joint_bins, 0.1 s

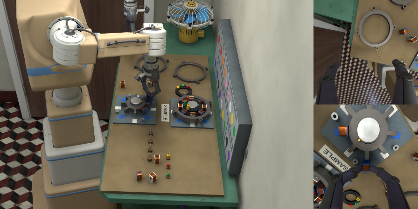R joints 81 -6 -112 75 -68 -4 53, 352 -43 884, 0 0 -100, -49 87 0, 14, tips 0 -15 145, 0 15 146. L joints 108 37 -123 119 -64 1 -102, 336 271 987, 0 0 -100, 0 -100 0, 126, tips 0 75 146, 0 -74 147. Torso joints 609. Base. Camera -10 -1384 2049, 21 72 -66, 97 -26 3

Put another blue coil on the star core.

128 128 128 127 127 130 127 1 128 128 128 128 128 128 128 128 128 128 128 128 128 255 128 128 128 128 128 128 128 128 128 128
